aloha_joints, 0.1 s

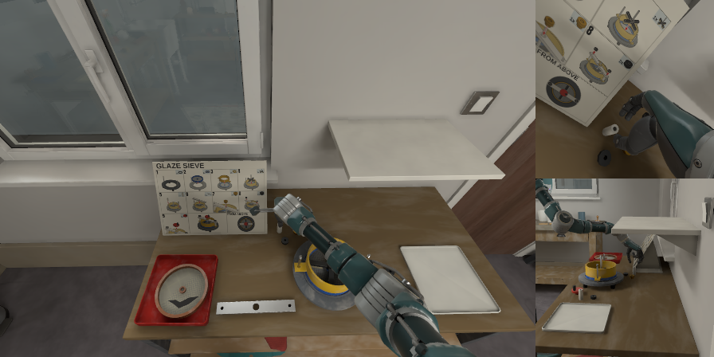R joints 36 16 -48 66 11 -54 42, 645 -73 87, 0 -1 -100, 100 -1 0, 35, tips 15 21 124, 24 71 125, 6 70 125, -10 40 65, -21 39 59. Torso joints 857. Base. Camera 137 -5 820, 70 -3 -71, -4 -100 0
[0.623, 0.277, -0.831, 1.148, 0.193, -0.946, 0.742, 0.36, 0.015, 0.021, 0.124, 0.024, 0.071, 0.125, 0.006, 0.070, 0.125, -0.010, 0.040, 0.065, -0.021, 0.039, 0.059, 0.857, 0.000, 0.000, 0.000]

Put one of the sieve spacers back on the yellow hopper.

[0.617, 0.268, -0.831, 1.118, 0.177, -0.913, 0.750, 0.38, 0.015, 0.021, 0.124, 0.024, 0.072, 0.125, 0.006, 0.072, 0.125, -0.010, 0.040, 0.066, -0.021, 0.039, 0.059, 0.857, 0.000, 0.000, 0.000]
